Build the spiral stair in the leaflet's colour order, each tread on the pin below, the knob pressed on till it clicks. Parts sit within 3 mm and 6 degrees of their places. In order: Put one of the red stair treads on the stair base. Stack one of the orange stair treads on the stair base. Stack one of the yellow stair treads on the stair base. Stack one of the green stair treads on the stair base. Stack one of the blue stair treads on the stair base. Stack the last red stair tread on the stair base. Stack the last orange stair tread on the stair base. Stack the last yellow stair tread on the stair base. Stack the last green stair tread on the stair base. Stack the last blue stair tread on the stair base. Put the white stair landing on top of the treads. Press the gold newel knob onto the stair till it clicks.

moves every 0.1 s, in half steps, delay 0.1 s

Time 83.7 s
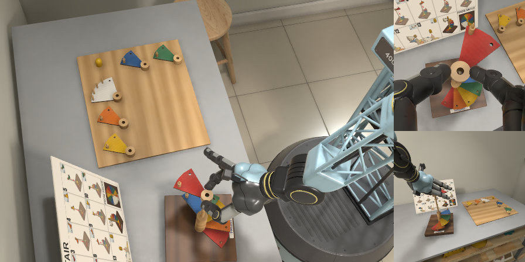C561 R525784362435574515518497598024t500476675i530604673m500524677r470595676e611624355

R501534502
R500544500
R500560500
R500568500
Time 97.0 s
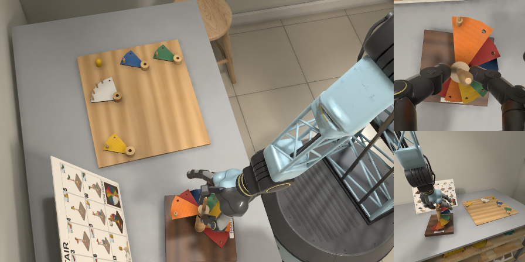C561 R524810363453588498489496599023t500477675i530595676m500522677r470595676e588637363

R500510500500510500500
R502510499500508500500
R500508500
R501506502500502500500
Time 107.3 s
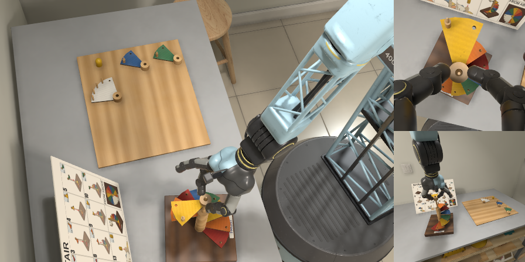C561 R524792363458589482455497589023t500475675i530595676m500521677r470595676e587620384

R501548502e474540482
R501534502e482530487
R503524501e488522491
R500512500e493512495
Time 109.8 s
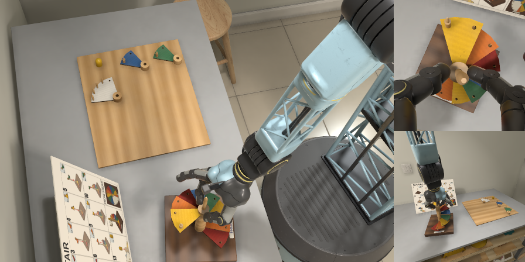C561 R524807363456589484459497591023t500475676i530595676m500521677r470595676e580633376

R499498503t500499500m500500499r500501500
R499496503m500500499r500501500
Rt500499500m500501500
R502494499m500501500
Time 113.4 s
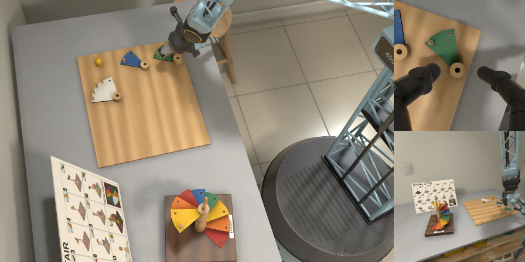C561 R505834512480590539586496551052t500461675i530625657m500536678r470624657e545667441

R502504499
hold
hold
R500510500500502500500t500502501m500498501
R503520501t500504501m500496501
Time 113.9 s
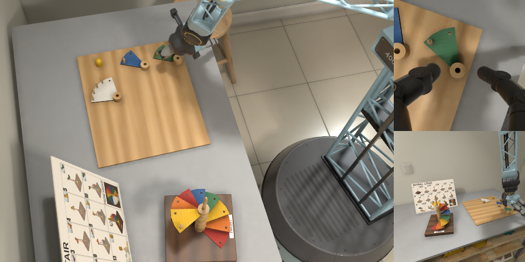C561 R505835512480590540586496551052t500461675i530625657m500536678r470624657e544670441

R503530501t500504500m500496500
R502532499t500505500m500495500
R502532499t500506500m500495500
R500528500m500495500
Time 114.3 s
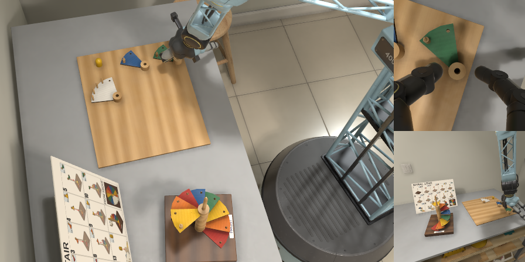C561 R505841512481590540586496551043t500466676i530625657m500531678r470624657e542676441

R500524500t500505500m500495500
R500520500t500505500m500495500
R499514498t500505500m500495500
R502510499t500505500m500495500
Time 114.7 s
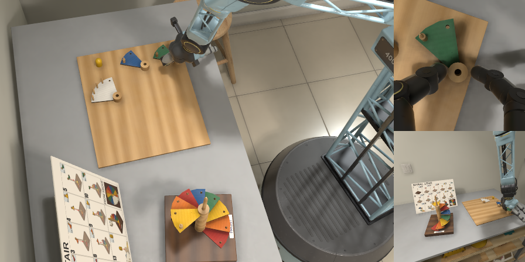C561 R505846512481590540586496551030t500472676i530625657m500525678r470624657e542680442

R502506499t500505500m500495500
Rt500501500m500498500
Rt500505498i500497503m500491497r500497503
Rt500510496i500493506m500484493r500494505
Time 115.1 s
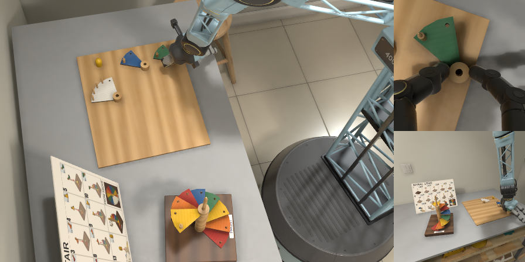C561 R505847512480590540586496551026t500474676i530625657m500523679r470624657e542680442

R500498500t500513495i500493506m500479491r500493506
R500478500i500492506m500480492r500492506
R501456497500498500500t500513496i500492506r500492506
R503432485500494500500i500492506r500492506
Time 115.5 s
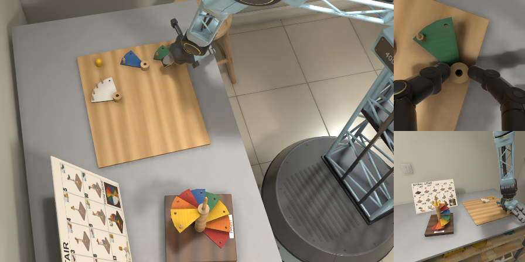C561 R505845512480590540586496551023t500476675i530616664m500521678r470616664e542676442

R506418465500488500500i500492505r500492505
R511418435500480500500i500492505r500492505
R517426409502472499500i500492505r500492505e529414453
R522438393502466499500i500492504r500492505e530422445
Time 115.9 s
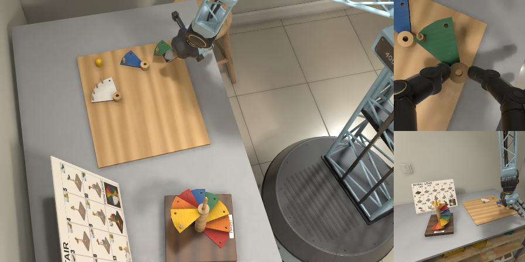C561 R507831504477590538582497558023t500476675i530607670m500521678r470607670e546663439

R523444386500462500500r500492504e532428446
R524448385499462498500e534432450
R523448386499464498500i500495502r500496502e537434451
R522448384500464500500r500497501e538436452
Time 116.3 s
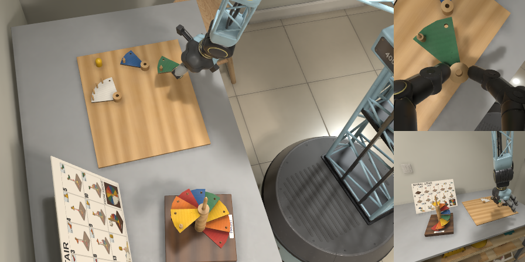C561 R512817478467589530561496579023t500476675i530599674m500521678r470597675e555644425

R522448384500462500500e541440453
R523448386499462498500e545440453
R523450387499464498500
R523450387497464499500
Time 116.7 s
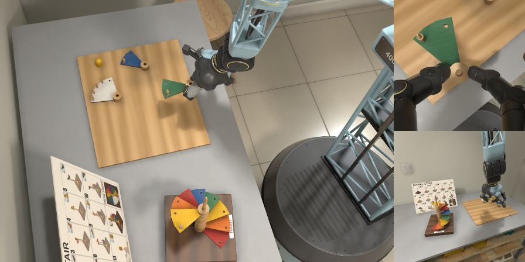C561 R515807457461589522541496591023t500476675i530595676m500521678r470595676e561634417

R523448386498464501500
R523448386500464500500
R524450385500464500500e559450457
R524450385499464498500e558452464
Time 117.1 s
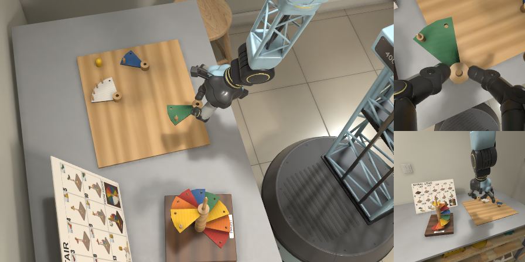C561 R520797433457589511517496599023t500476675i530595676m500521678r470595676e572623408

R523450387499464498500e560452472
R521448387498464501500e558454478
R523450386498464501500e559456482
R522454384499466498500
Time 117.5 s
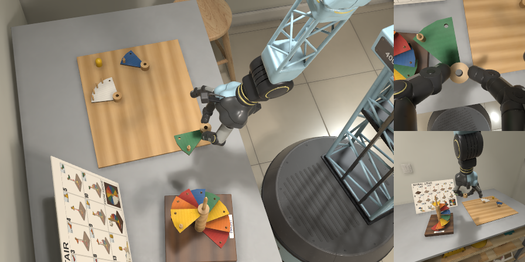C561 R526785406455589498487496599023t500476675i530595676m500521678r470595676e588611399

R521460382499468498500
R517470384499472498500
R515482392500476500500
R510496404498484501500
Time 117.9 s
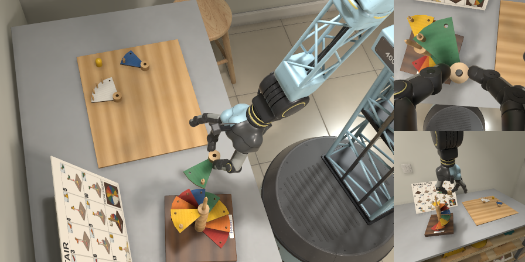C561 R530778382457590489466495594023t500476675i530595676m500521678r470595676e598606393

R507506419497488499500
R505508441
R501506459500496500500
R502502478
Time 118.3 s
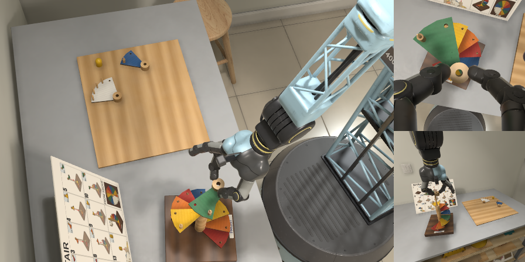C561 R531778367458590485460496591023t500476675i530595676m500521678r470595676e599608386

hold
hold
hold
R485502497498502501500
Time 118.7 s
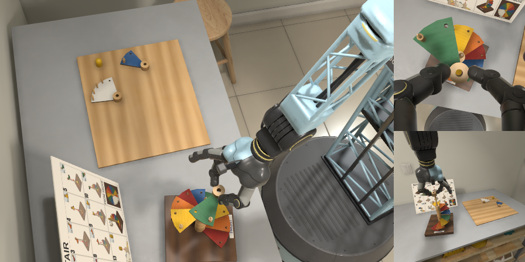C561 R531779365458590485459496591023t500476675i530595676m500521678r470595676e600609385

R468504492498506501500
R464504492500508500500
R472504495500506500500
R485506497
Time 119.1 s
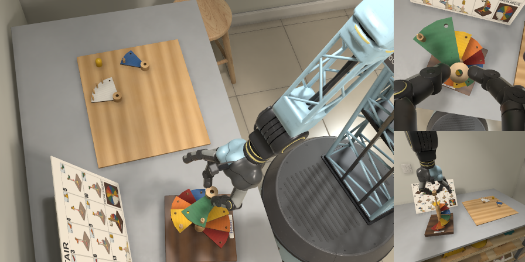C561 R525779363458590487463496593023t500476675i530595676m500521678r470595676e597611384

R494512501
R498516501500500500500
R502518499
R502520499
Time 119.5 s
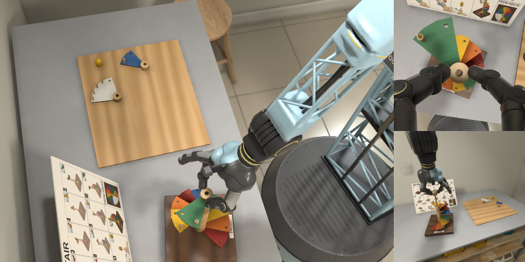C561 R524782363458590487463496593023t500476675i530595676m500521678r470595676e595613383

R500524500e491518482
R498534501
R501544502
R501550502
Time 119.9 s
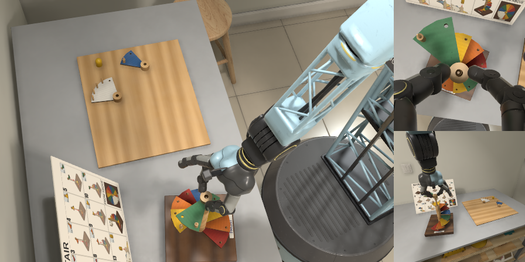C561 R524787363458590487463496593023t500476675i530595676m500521678r470595676e593617380

R501550502
R501540502
R500528500
R501514502
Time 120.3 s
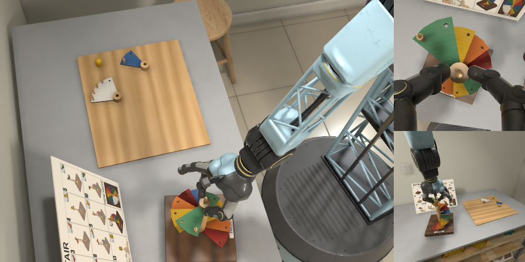C561 R524797363458590487463496593023t500476676i530595676m500521678r470595676e587625376

hold
hold
hold
R500504500
R501508502
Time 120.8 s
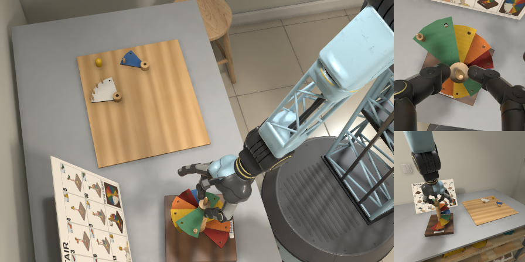C561 R524798363457590487463496593023t500476676i530595676m500521678r470595676e587626376

R501510502
R499510503
R501510502500502500500
R501510502500504500500
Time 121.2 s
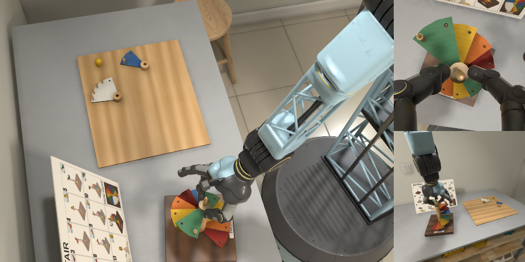C561 R524800363457589487463496593023t500476676i530595676m500521677r470595676e585628375

R501510502
R501510502
hold
hold
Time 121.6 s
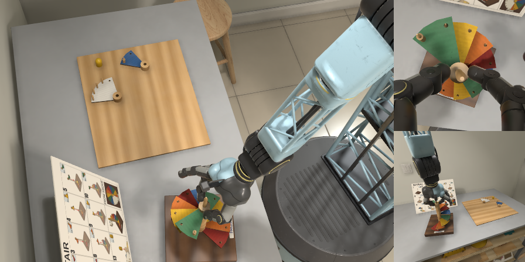C561 R524802363457589487465496593023t500476676i530595676m500521678r470595676e585629374

hold
Rt500510497m500485495
R501500502t500503499m500495499
R501498502t500499500m500501500
hold
R500498500t500499500
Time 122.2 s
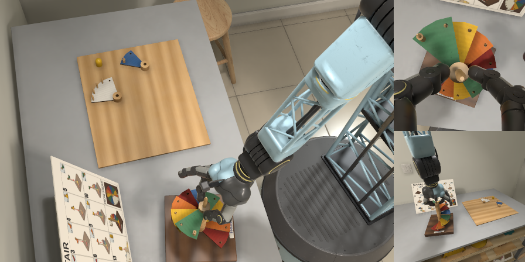C561 R524802363457589487465496593026t500474676i530595676m500523678r470595676e585629374

R501494502m500501500
R508482502t500497500m500503500
R518466508t500493500i500510495m500507500r500510495
R526442522t500489500i500519489m500510500r500519489
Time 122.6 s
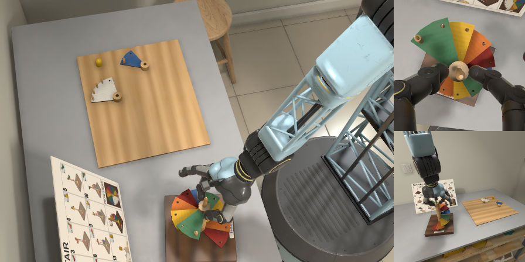C561 R525801364457590487465496593028t500473676i530595676m500524678r470595676e586628375

R527430542500498500500t500490500i500520488m500511500r500520488e539434543
R513440570500496500500t500494500i500518488r500518488e518442563
R497462595500494500500i500511492r500512491e487458586
R479486613500500500500i500507494r500508494e463478592
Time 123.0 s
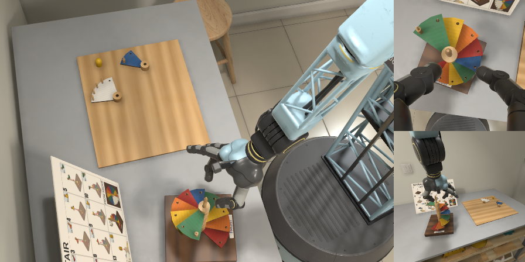C561 R530787374457589487463496593051t500462676i530619662m500536678r470619662e591614387

R471502623500508500500e455496585
R463516622500520500500i500503498r500502498e451512565
R459528618500532500500e451526544
R452538614500538500500r500501499e449538527
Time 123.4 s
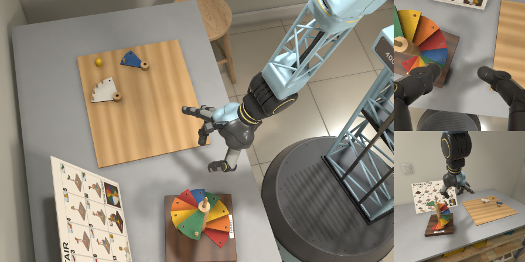C561 R523788399456589490471496596052t500462676i530624657m500537678r470623658e581616402

R451542612500542500500r500504496e451544519
R450542611500544500500e452548517
R452542610501544502500
R452542610501542502500r500502498
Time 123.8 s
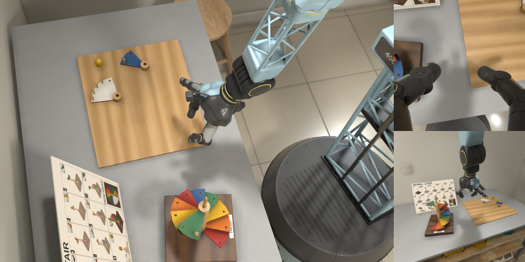C561 R514796420455589502497497600052t500462676i530625657m500537678r470622659e573623406

R452542610503544501500
R450542611503544501500r500503497
R450542609503542501500
R450544609501542502500
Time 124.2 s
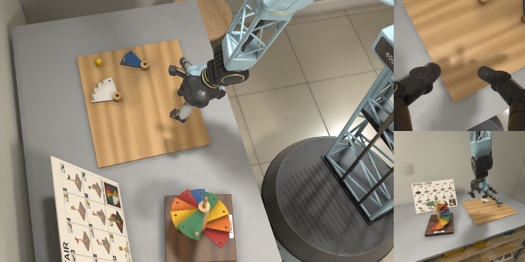C561 R504805443458589516528496596052t500462676i530624657m500537678r470621660e563634411

R450544609501544502500r500503497
R450542611501544502500
R449540607503542501500
R450542611502542499500r500503497
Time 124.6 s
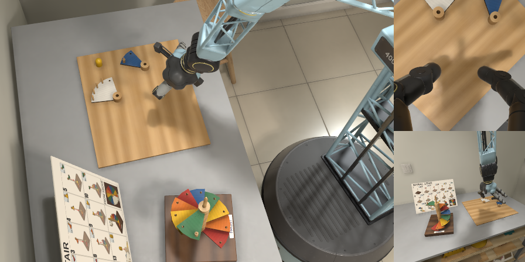C561 R494814466464589528556497583052t500462676i530624657m500537678r470620661e554647417

R450542609500542500500
R451542603501542502500r500503497
R455542597503538501500r500503497e469596505
R461544580503532501500r500503497
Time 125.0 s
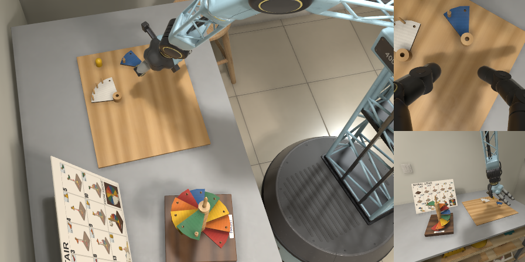C561 R483824492476589538581496559052t500462676i530624657m500537678r470618662e545669420

R470546566503524501500r500507494
R482544539501514502500
R494540514r500508493
R500524500r500503497
